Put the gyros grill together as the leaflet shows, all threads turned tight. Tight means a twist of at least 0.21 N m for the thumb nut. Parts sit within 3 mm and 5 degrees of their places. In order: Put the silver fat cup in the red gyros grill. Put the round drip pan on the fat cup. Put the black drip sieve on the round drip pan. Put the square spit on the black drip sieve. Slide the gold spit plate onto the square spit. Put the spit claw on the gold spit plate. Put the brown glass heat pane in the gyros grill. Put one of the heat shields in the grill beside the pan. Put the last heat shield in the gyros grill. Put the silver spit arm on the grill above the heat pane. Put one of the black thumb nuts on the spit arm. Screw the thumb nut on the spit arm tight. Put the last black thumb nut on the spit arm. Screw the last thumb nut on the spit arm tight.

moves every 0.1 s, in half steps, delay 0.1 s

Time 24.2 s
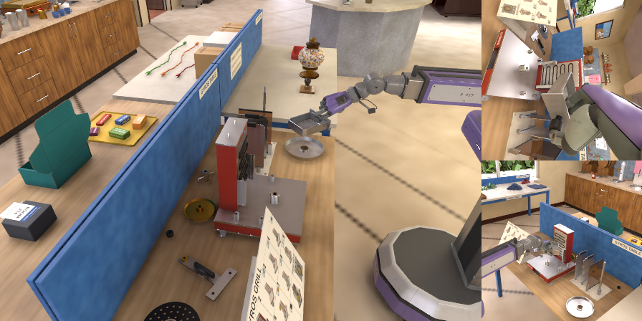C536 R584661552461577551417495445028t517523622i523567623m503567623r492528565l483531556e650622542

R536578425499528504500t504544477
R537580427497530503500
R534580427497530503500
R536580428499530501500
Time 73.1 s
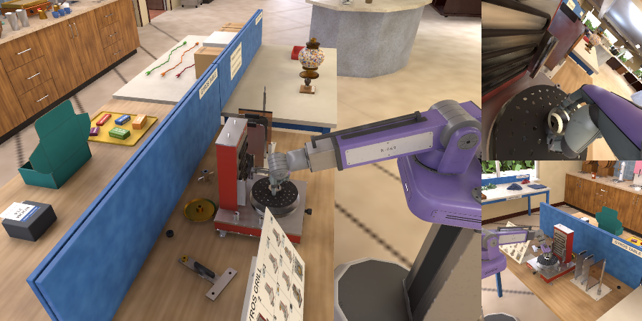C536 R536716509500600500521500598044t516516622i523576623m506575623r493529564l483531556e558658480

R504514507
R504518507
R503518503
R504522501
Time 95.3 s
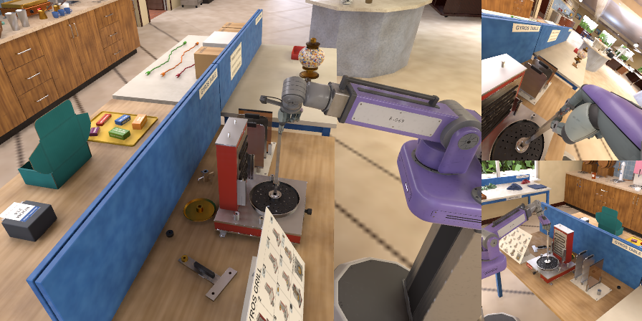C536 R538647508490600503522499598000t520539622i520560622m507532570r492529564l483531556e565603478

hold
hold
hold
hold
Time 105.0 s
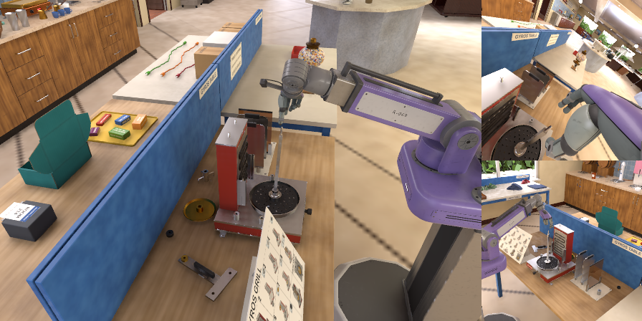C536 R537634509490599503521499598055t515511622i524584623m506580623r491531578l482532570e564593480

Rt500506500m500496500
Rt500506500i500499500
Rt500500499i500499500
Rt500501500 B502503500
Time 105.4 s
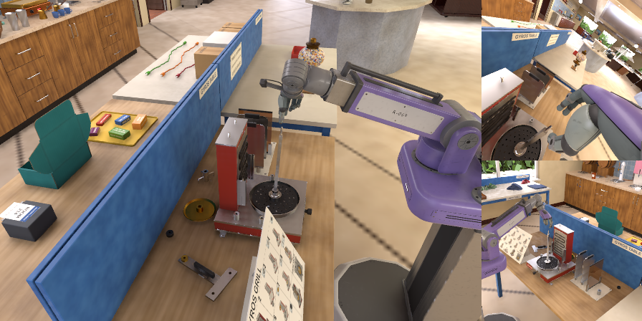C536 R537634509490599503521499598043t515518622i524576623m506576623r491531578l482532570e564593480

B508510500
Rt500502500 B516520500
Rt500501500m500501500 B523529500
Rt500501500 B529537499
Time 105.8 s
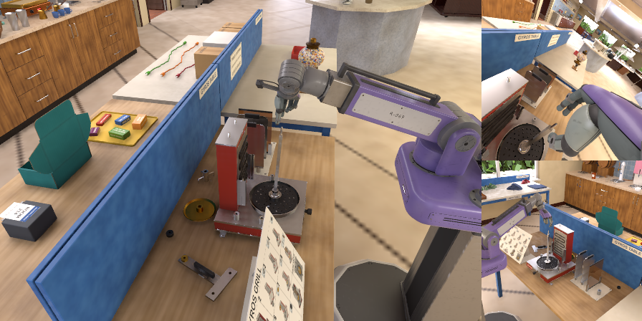C536 R533634506489599503521500598042t515519622i524576623m506575623r491531578l482532570e561593477

B535544499
B539549499
Rm500499500 B541552500
B543555499
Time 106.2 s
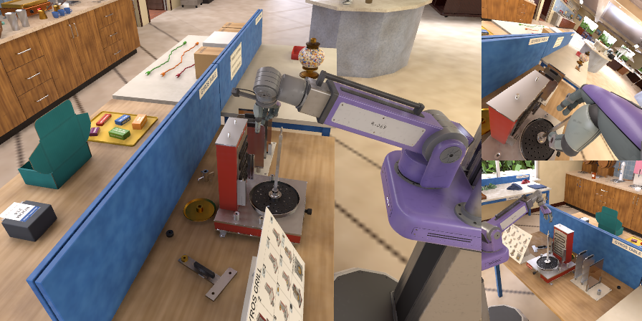C536 R514634491490599503521500598042t515519622i524576623m506576623r491531578l482532570e544593463

B543555499
B543554499
B540550500
B536544500
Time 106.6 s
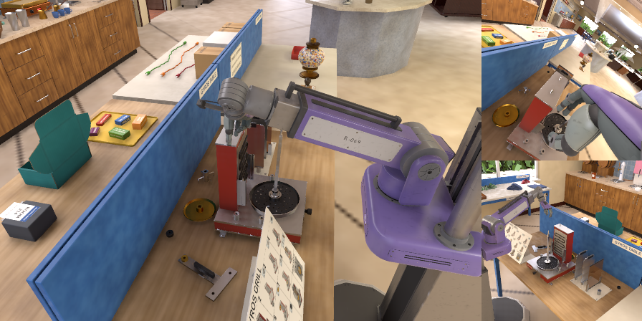C536 R492634473490599503522499598041t515519622i524576623m506575623r491531578l482532570e522593445

B530538500
B524530499
B516522499
B509512500
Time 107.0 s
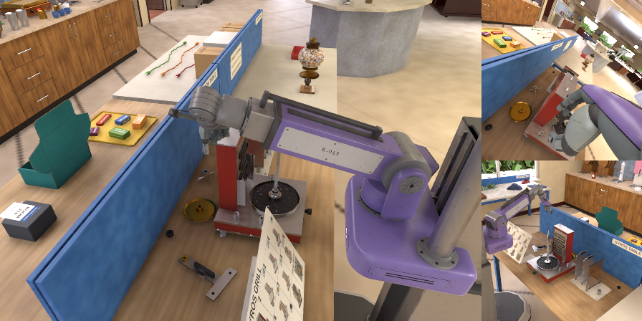C536 R477635462490599503522499598041t515519622i524576623m506575623r491531578l482532570e506593433

hold
hold
hold
hold
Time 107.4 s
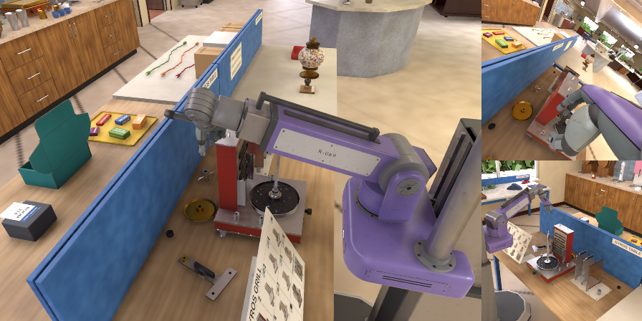C536 R476634461490599503522500598041t515519622i524576623m506575623r491531578l482532570e503593430

hold
hold
hold
R499518510503506503500
R494540517504514504500
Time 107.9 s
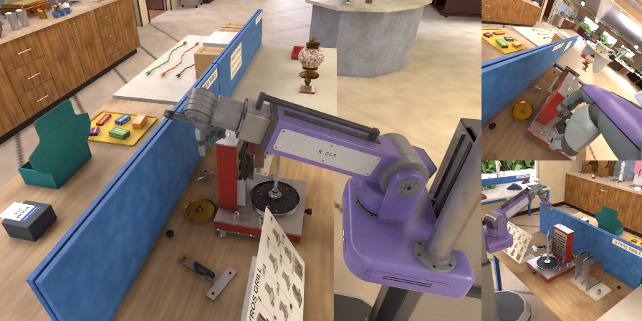C536 R476634460490599503522499598041t515519622i524576623m506575623r491531578l482532570e503593430

R489568525506524509500
R484586532508530511500
R484598538510534513500
R483598539510534513500
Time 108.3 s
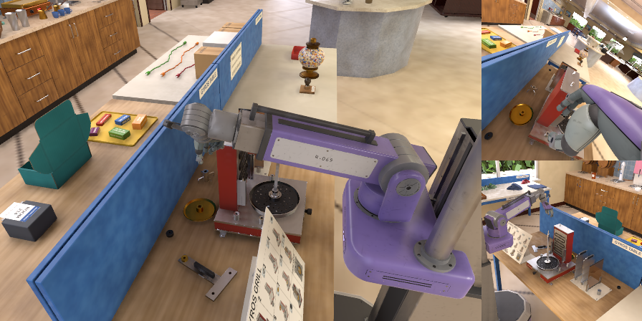C536 R473647465486599509535497593041t515519622i524576623m506575623r491531578l482532570e499604432

R483596539510534513500
R481596538510534513500
R483596537510534513500
R483596537510534513500
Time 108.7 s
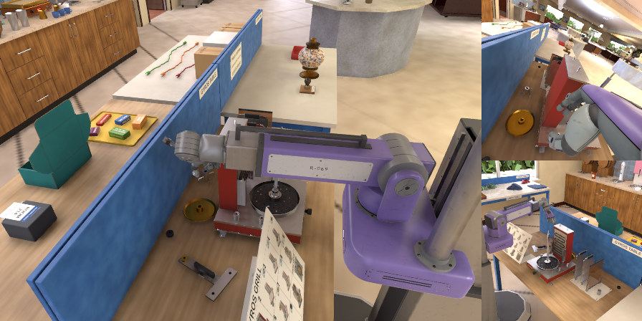C536 R470667473481596520557495582041t515519622i524576623m506575623r491531578l482532570e492622436

R483598537508534511500
R483598537508534511500
R481598538510534513500
R481596538510534513500
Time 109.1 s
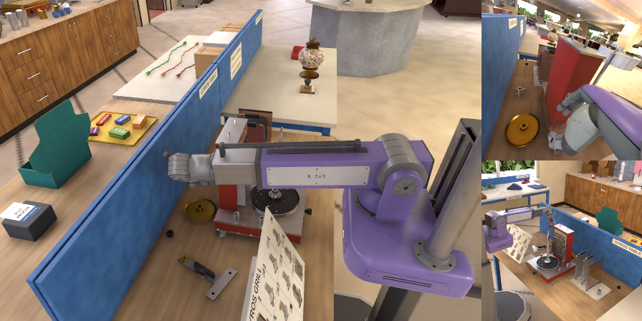C536 R466687480479593531575495566041t515519622i524576623m506575623r491531578l482532570e483640441

R483598537508534511500
R483598537508532511500
R488596540507526510500
R493598541504518507500
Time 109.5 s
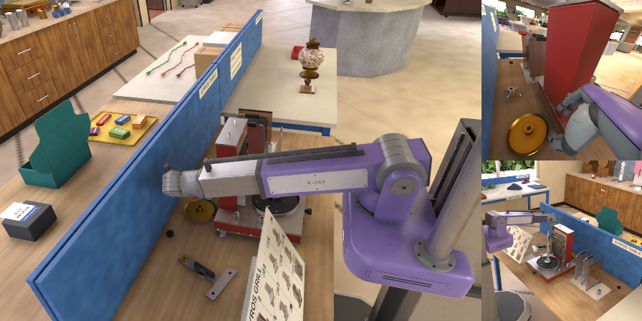C536 R462706488480588542588498547041t515519622i524576623m506575623r491531578l482532570e473658447

R501596541503510503500
R504594544
R504582541
R501568535499500501500
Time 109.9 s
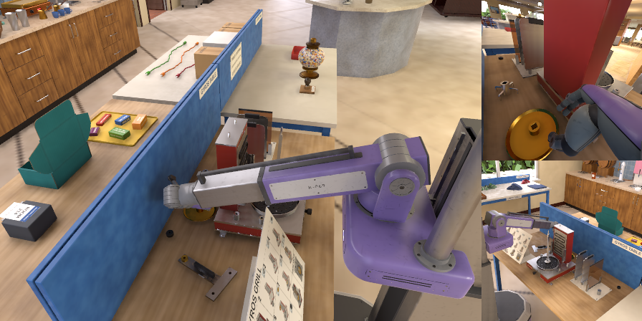C536 R461726497481586547592499538041t515519622i524576623m506575623r491531578l482532570e469676455

R498548530
R496530521
R497512511
hold
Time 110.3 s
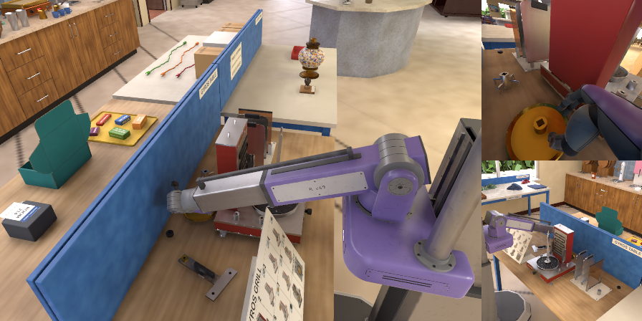C536 R461737503481587546592500538041t515519622i524576623m506575623r491531578l482532570e468685460

R501498501
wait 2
R496512513
R493526524
R490532530
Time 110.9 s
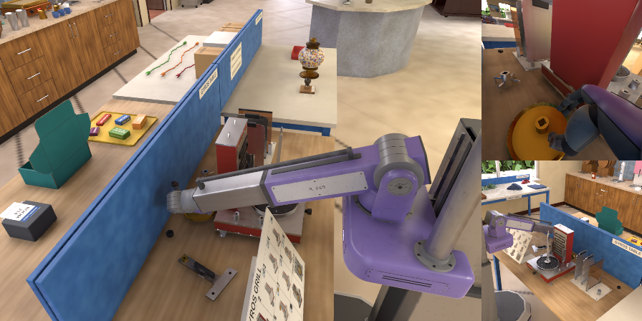C536 R460738504481587546592500538041t515519622i524576623m506575623r491531578l482532570e468687461

R491526525
R491524523
R493522521
R494514514
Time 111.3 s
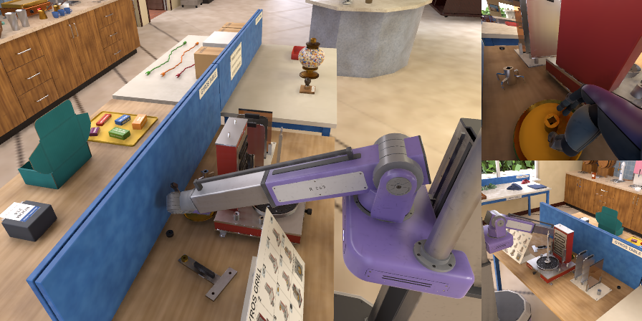C536 R458744509481587546592500538041t515519622i524576623m506575623r491531578l482532570e465692466

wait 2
R503498500
hold
R501500501t500504500i500496500m500496500
R500502503t500505500i500494500m500494500
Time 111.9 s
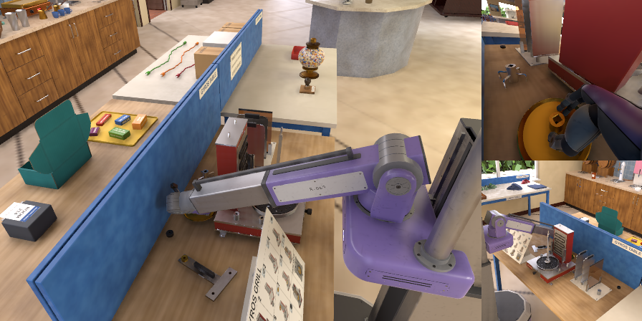C536 R457746511481587546592500538041t515519622i524576623m506575623r491531578l482532570e464694468

Rt500505500i500494500
Rt500505500i500494500m500494500
R501500501t500505500i500494500m500494500
Rt500505500i500494500m500494500
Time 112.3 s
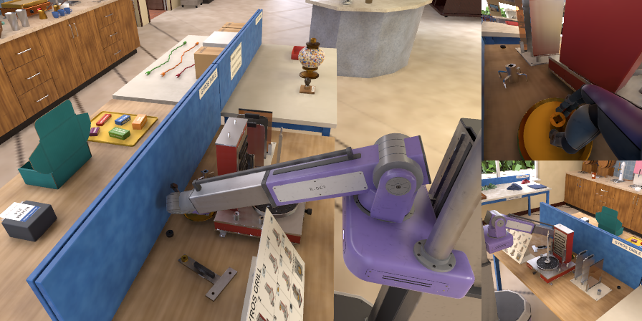C536 R457747511481587546592500538030t515524622i524569623m507570623r491531578l482532570e464694468

Rt500500499i500495500m500494500
Ri500499500m500494500
Rt500510497i499494499m499496498r500500499l501500500
Rt501519495i499491498m499494497r500499496l501500497
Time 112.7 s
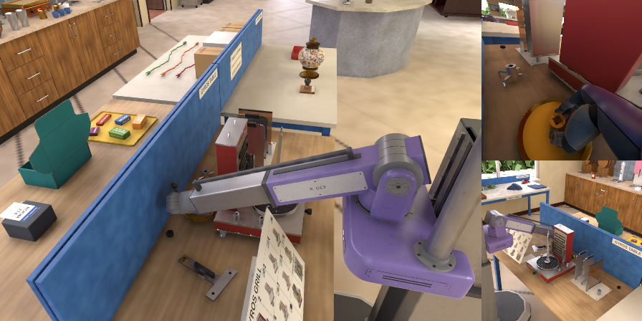C536 R457747511481587546592500538026t515524622i524566623m507564624r491531578l482532570e464694468

Rt502526491i498488497m499491495l502499496
Rt503525492r500499496
Rt503523492r500499496l502500496
Rt502516495i499492498m500494498r500499496l501500496
Rr500499496
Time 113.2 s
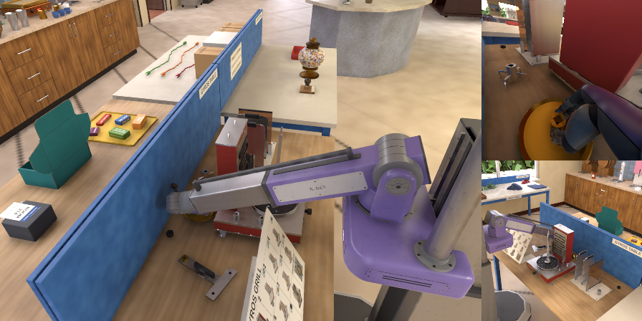C536 R457747511481587546592500538022t515527622i524565623m506564622r492530574l483531565e464694468

R501496501r500499496l501499496
R501484501r500499496l501500496
R503464503
R508434511t502519494i498490498m499492497r500499496l500500497
R515406521t503521493i498489497m499491496r500500496
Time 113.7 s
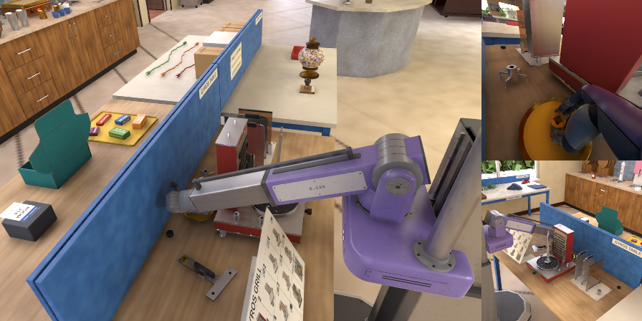C536 R457744512481587546592500538023t515527622i524565623m507565623r492529569l484531559e464692468

R515390527500498500500t504522492i498488497m499490496r500500496
R513386530r500500497
R510386533r500500497
R507386533
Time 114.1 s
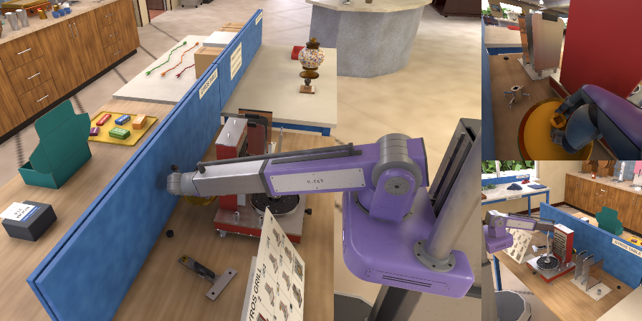C536 R460725516481587545592500539022t514527622i524565623m506564623r492528566l483531557e468675472

R508386531
R508384531
R508384531
R508386531
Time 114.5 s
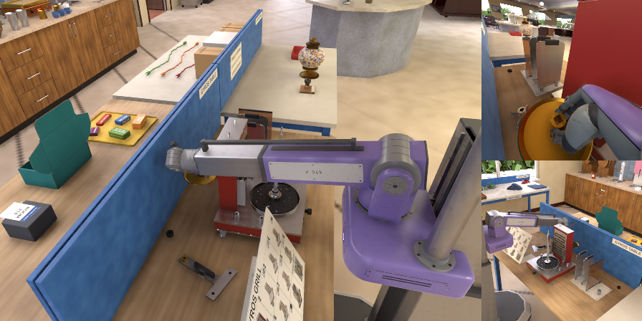C536 R461703523481587545592500539022t515527622i524565623m506564623r492528565l483531557e469655477

R508388531
R508386531
R507386533
R508386531
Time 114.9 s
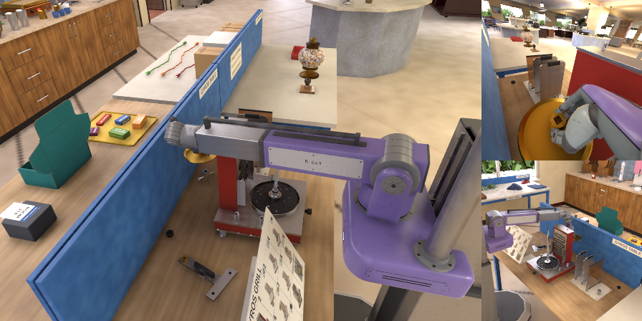C536 R462680529481587545592500539022t515527622i524565623m506564623r492528565l483531557e471636483

R510386533
R513386530
R521388533
R529390533
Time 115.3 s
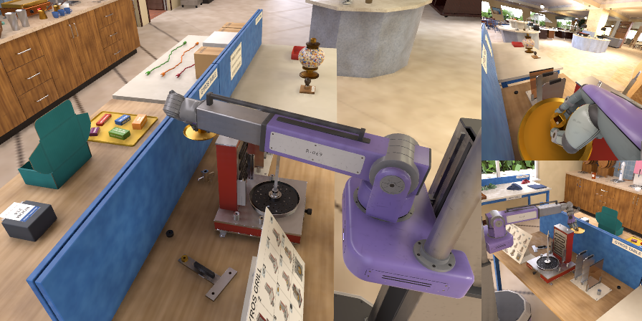C536 R463658535481587545592500539022t515527622i524565623m506564623r492528565l483531557e472618488

R539398531
R544404530
R539426523
R527448516
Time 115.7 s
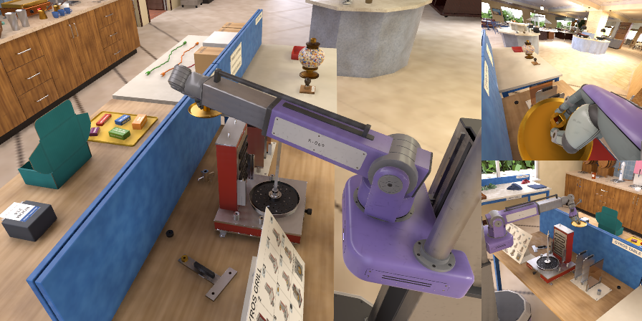C536 R470638542481587545592500539022t515527622i524565623m506564623r492528565l483531557e478601493

R514472509
hold
R501496499
hold
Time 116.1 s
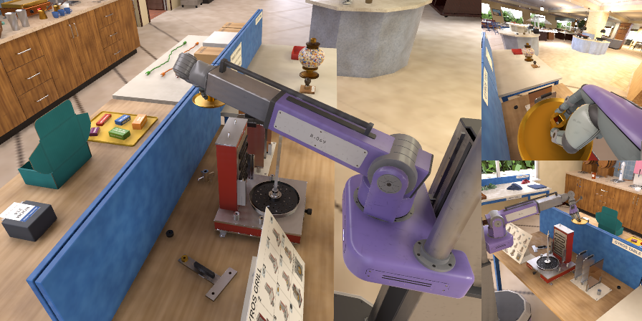C536 R473632544481587546592500539022t515527622i524565623m506564623r492528565l483531557e480595495

hold
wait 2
R503496497
hold
R503496497i498487497
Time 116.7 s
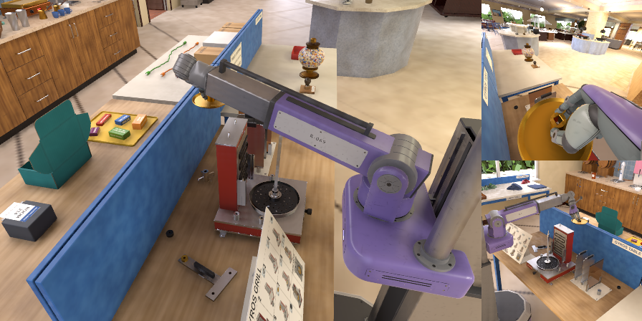C536 R473632544481587546592500539022t515527622i524565623m506564623r492528565l483531557e480595495

hold
hold
B497500500
B488500500
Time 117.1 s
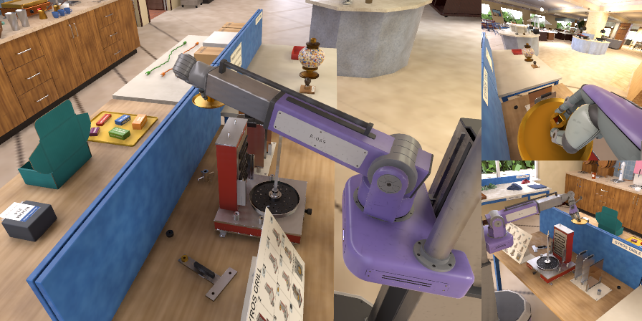C536 R473632544481587546592500539022t515527622i524565623m506564623r492528565l483531557e480595495

B475500500
B462500500
B451500500
B442500500
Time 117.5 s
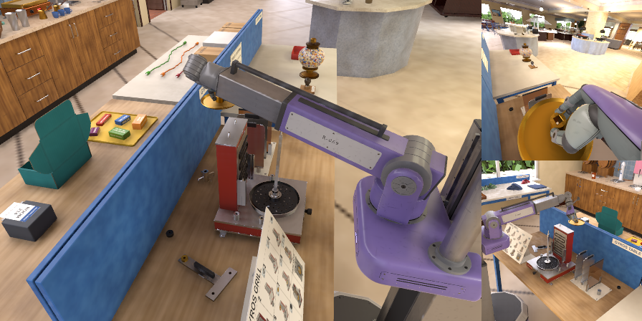C536 R484632541481587546592500539022t515527622i524565623m506564623r492528565l483531557e490595493

B436500500
R501498499 B433500501
B433499501
B437499500
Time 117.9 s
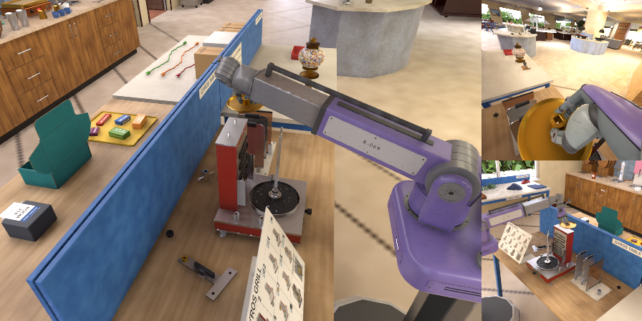C536 R510632535481587546592500539022t515527622i524565623m506564623r492528565l483531557e514595487

B442500500
B451500500
B462500500
B475500500
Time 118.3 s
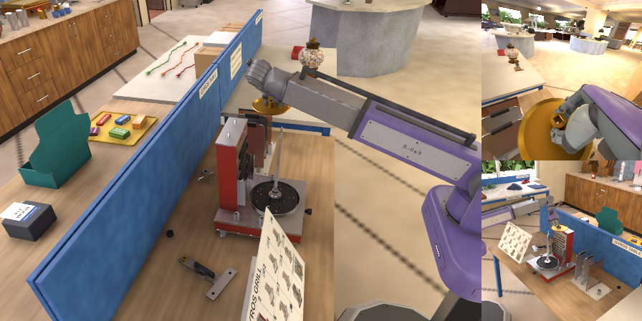C536 R532632530481587546592500539022t515527622i524565623m506564623r492528565l483531557e537596482

hold
hold
hold
hold
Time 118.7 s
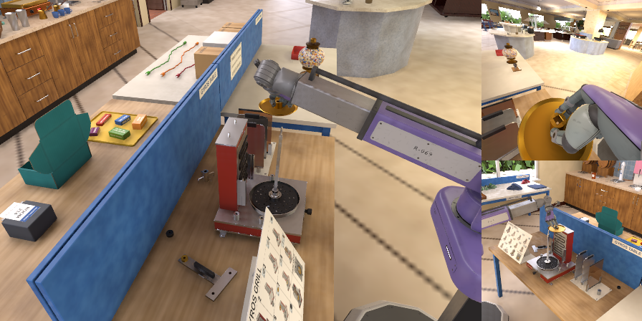C536 R536632529481587546592500539022t515527622i524565623m506564623r492528565l483531557e543595480

hold
R504494479
R505496456
R506496426
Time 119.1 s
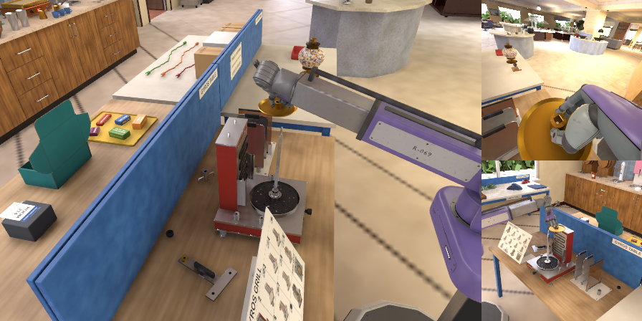C536 R536632527481587546592500539022t515527622i524565623m506564623r492528565l483531557e543595480

R508496411
R508502414
R506512432
R504520462
